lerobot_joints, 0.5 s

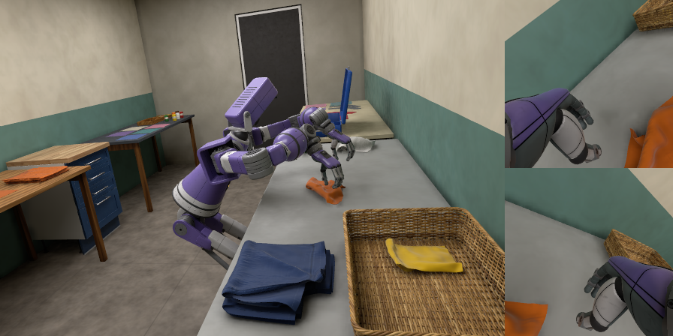R joints 139 55 -89 119 -115 99 -89, 539 -229 111, 0 0 -100, 84 -53 0, 35, tips 15 22 124, 21 72 125, 4 72 125, -13 73 121. L joints 134 35 -80 103 69 -80 54, 588 56 132, 0 0 -100, -97 25 0, 36, tips 15 -22 124, 21 -72 125, 4 -72 125, -13 -73 122. Torso joints 255. Base. Camera 561 -1602 608, -23 93 -28, 97 20 -12
{"right_j1.pos": 139.4, "right_j2.pos": 54.8, "right_j3.pos": -89.0, "right_j4.pos": 118.5, "right_j5.pos": -115.3, "right_j6.pos": 99.4, "right_j7.pos": -88.6, "right_grip.pos": 37, "right_thumb_x.pos": 15.1, "right_thumb_y.pos": 21.8, "right_thumb_z.pos": 124.2, "right_index_x.pos": 21.0, "right_index_y.pos": 71.8, "right_index_z.pos": 125.4, "right_middle_x.pos": 4.1, "right_middle_y.pos": 71.9, "right_middle_z.pos": 125.3, "right_ring_x.pos": -12.9, "right_ring_y.pos": 72.5, "right_ring_z.pos": 121.3, "left_j1.pos": 133.6, "left_j2.pos": 35.3, "left_j3.pos": -79.9, "left_j4.pos": 103.2, "left_j5.pos": 68.8, "left_j6.pos": -80.2, "left_j7.pos": 54.0, "left_grip.pos": 37, "left_thumb_x.pos": 15.0, "left_thumb_y.pos": -21.6, "left_thumb_z.pos": 124.1, "left_index_x.pos": 21.1, "left_index_y.pos": -72.4, "left_index_z.pos": 125.4, "left_middle_x.pos": 4.1, "left_middle_y.pos": -72.4, "left_middle_z.pos": 125.5, "left_ring_x.pos": -12.6, "left_ring_y.pos": -72.8, "left_ring_z.pos": 121.7, "t1.pos": 255.4, "forward.pos": 0.0, "left.pos": 0.0, "turn_left.pos": 0.0}

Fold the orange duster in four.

{"right_j1.pos": 138.3, "right_j2.pos": 53.5, "right_j3.pos": -89.1, "right_j4.pos": 117.8, "right_j5.pos": -116.5, "right_j6.pos": 96.1, "right_j7.pos": -91.2, "right_grip.pos": 36, "right_thumb_x.pos": 15.5, "right_thumb_y.pos": 21.8, "right_thumb_z.pos": 124.2, "right_index_x.pos": 21.0, "right_index_y.pos": 71.3, "right_index_z.pos": 125.4, "right_middle_x.pos": 4.1, "right_middle_y.pos": 71.8, "right_middle_z.pos": 125.2, "right_ring_x.pos": -12.9, "right_ring_y.pos": 72.2, "right_ring_z.pos": 121.3, "left_j1.pos": 131.6, "left_j2.pos": 34.6, "left_j3.pos": -79.3, "left_j4.pos": 100.8, "left_j5.pos": 74.6, "left_j6.pos": -72.5, "left_j7.pos": 37.0, "left_grip.pos": 37, "left_thumb_x.pos": 15.1, "left_thumb_y.pos": -21.7, "left_thumb_z.pos": 124.1, "left_index_x.pos": 21.0, "left_index_y.pos": -72.0, "left_index_z.pos": 125.3, "left_middle_x.pos": 4.1, "left_middle_y.pos": -72.1, "left_middle_z.pos": 125.4, "left_ring_x.pos": -12.6, "left_ring_y.pos": -72.4, "left_ring_z.pos": 121.7, "t1.pos": 255.3, "forward.pos": 0.0, "left.pos": 0.0, "turn_left.pos": 0.0}
